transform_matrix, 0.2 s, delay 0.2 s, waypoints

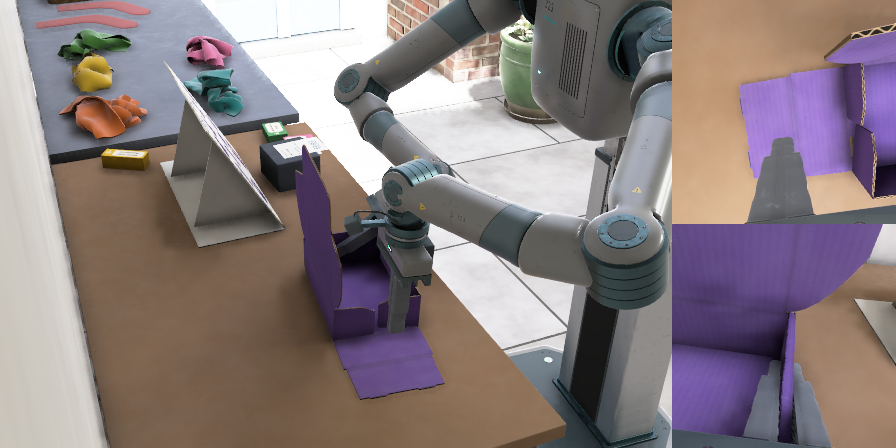R 552 -76 32, 87 -4 -50, -5 -100 0, 9. L 537 256 98, 6 0 -100, -3 -100 0, 0. Base. Camera 937 1271 959, -24 -82 -52, -96 29 -1
right matrix: 0.498 -0.048 0.866 0.552 -0.024 -0.999 -0.042 -0.076 0.867 0.000 -0.498 0.032; gripper: 0.009
left matrix: 0.997 -0.029 0.065 0.537 -0.029 -1.000 -0.003 0.256 0.065 0.001 -0.998 0.098; gripper: 0.000
base: 0.000 0.000 0.000

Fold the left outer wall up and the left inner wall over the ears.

right matrix: 0.497 -0.049 0.866 0.553 -0.026 -0.999 -0.042 -0.076 0.867 -0.002 -0.498 0.031; gripper: 0.004
left matrix: 1.000 -0.028 0.003 0.536 -0.028 -1.000 -0.003 0.332 0.003 0.003 -1.000 0.050
base: 0.000 0.000 0.001
